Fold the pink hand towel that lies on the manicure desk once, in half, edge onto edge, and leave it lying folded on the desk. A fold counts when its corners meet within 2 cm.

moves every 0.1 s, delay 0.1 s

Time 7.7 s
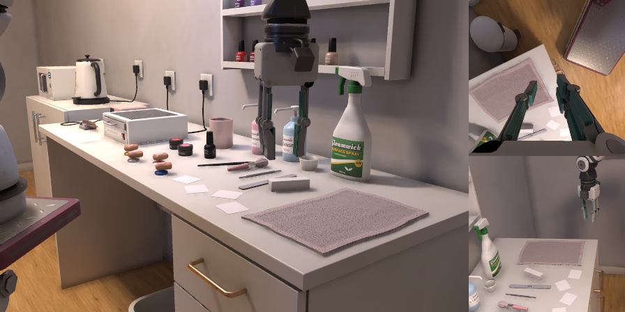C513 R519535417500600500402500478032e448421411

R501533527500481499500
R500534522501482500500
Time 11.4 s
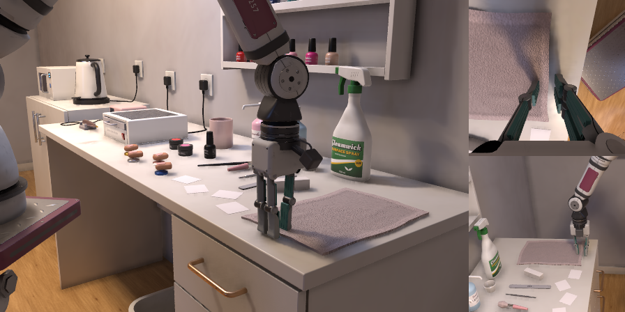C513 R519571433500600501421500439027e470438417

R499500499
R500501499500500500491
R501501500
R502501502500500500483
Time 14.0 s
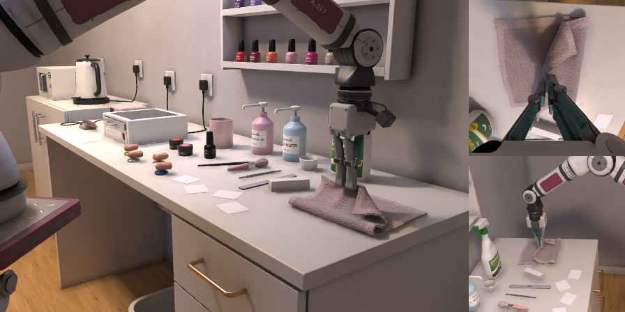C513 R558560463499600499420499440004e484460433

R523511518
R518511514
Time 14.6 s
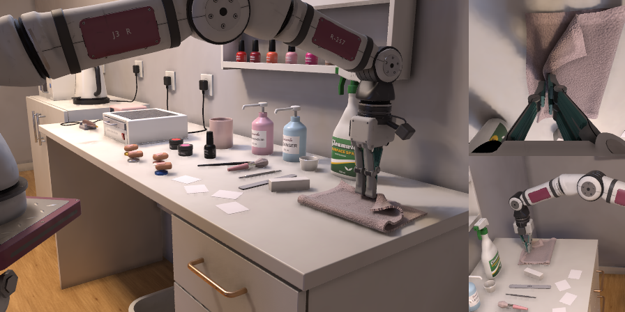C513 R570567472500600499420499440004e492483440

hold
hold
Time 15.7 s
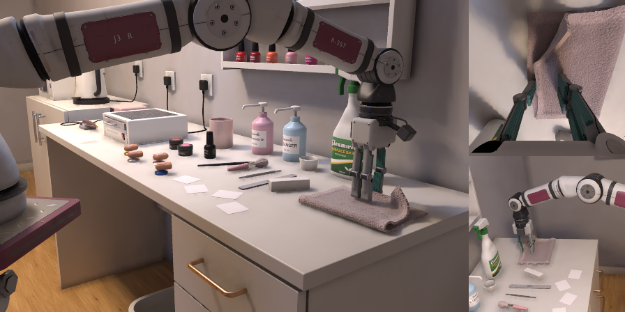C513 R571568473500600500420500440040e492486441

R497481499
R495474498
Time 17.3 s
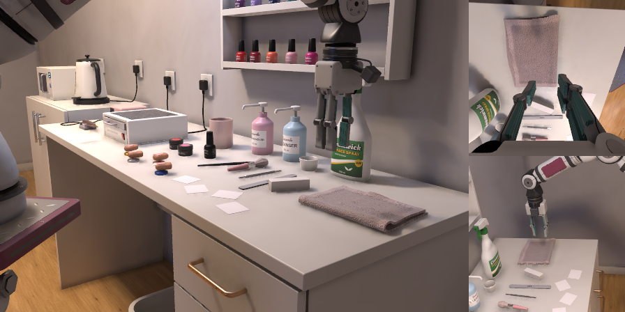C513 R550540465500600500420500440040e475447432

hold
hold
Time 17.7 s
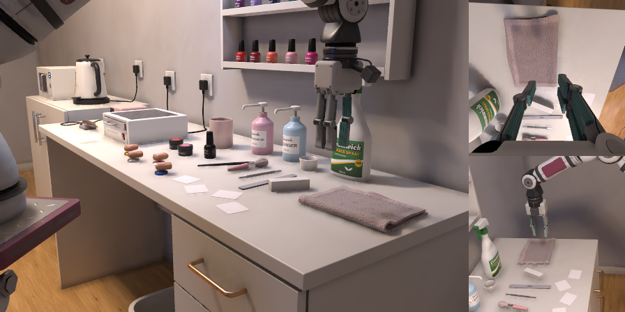C513 R550540465500600500420500440040e475447432

hold
hold
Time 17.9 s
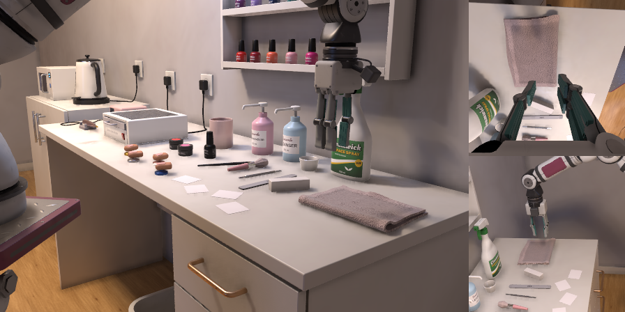C513 R550540465500600500420500440040e475447432

done
